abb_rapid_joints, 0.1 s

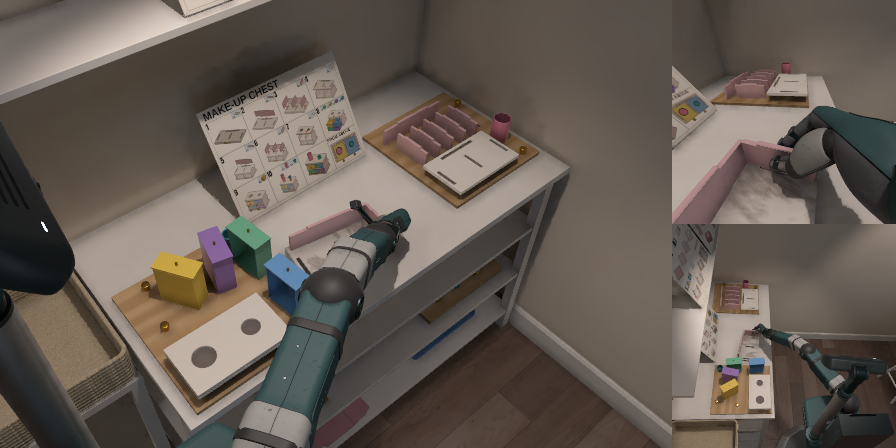R joints -32 78 49 -1 58, 743 470 837, 11 67 -73, 98 -18 -2, 3, tips 15 37 124, 20 54 126, 4 55 125. Torso joints 653. Base. Camera -40 -289 1980, 44 53 -73, 77 -64 0
MoveAbsJ [-32.0,78.3,49.3,-0.8,57.8], vmax, fine, tool0;
g_MoveTo 3.0;
Set_thumb [15.3,36.5,124.4];
Set_index [20.4,53.8,126.2];
Set_middle [4.1,55.3,124.8];
Set_torso [653.1];
Set_base [0.0,0.0,0.0];

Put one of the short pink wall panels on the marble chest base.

MoveAbsJ [-32.0,78.8,48.9,-0.9,57.8], vmax, fine, tool0;
g_MoveTo 0.0;
Set_thumb [18.3,52.3,119.5];
Set_index [19.7,41.0,121.2];
Set_middle [3.6,51.1,123.6];
